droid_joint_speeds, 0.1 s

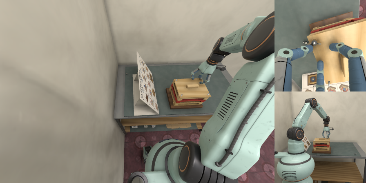R joints 28 32 92 2 52 -164, 475 -258 193, 0 -1 -100, -70 72 0, 47, tips 0 -28 145, 29 16 146, -29 17 146. Torso joints 319. Base. Camera 38 207 737, 54 -3 -84, -5 -100 0

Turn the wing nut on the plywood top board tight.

[0.15, 0.02, -0.02, 0.01, 0.01, -0.16, 0.65, 0.000, -0.010, -0.002, 0.000, 0.000, 0.000, 0.000, 0.000, 0.000, 0.000, 0.000, 0.000, 0.00]
